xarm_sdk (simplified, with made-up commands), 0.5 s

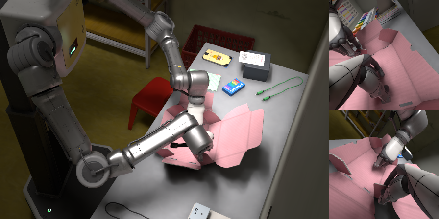R 629 -169 909, 15 -5 -99, 5 100 -4, 0, tips 18 43 122, 19 59 124, 7 48 68, -11 46 60. L 565 -29 859, -2 15 -99, -16 98 16, 16, tips 16 -28 122, 18 -73 123, 7 -47 80, -11 -44 71. Base. Camera 620 -1074 2152, -10 66 -74, 98 19 3
right.set_servo_cartesian([628.9, -168.8, 909.0, -177.4, 8.7, 177.3])
right.set_gripper_position(0)
right.move_thumb(18.5, 43.4, 122.2)
right.move_index(19.2, 58.6, 123.6)
right.move_middle(7.2, 48.1, 68.5)
right.move_ring(-10.8, 45.5, 60.4)
left.set_servo_cartesian([565.2, -28.6, 859.5, 171.0, 0.0, -170.9])
left.set_gripper_position(128)
left.move_thumb(16.0, -27.9, 122.0)
left.move_index(18.0, -72.7, 123.4)
left.move_middle(6.9, -46.7, 80.0)
left.move_ring(-10.8, -43.6, 71.1)
base.move(0.0, 0.0, 0.0)

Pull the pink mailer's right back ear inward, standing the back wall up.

right.set_servo_cartesian([610.1, -157.9, 894.1, -176.4, 13.2, 164.8])
right.move_thumb(19.6, 53.0, 118.0)
right.move_index(21.4, 49.9, 119.0)
right.move_middle(7.2, 48.2, 68.4)
right.move_ring(-10.8, 46.5, 60.5)
left.set_servo_cartesian([565.4, -24.5, 848.8, 169.8, 0.0, -170.7])
left.set_gripper_position(189)
left.move_thumb(16.1, -27.9, 122.0)
left.move_index(14.9, -87.7, 128.4)
left.move_middle(6.9, -46.7, 80.1)
left.move_ring(-10.8, -43.5, 71.2)
base.move(0.0, 0.1, 0.0)
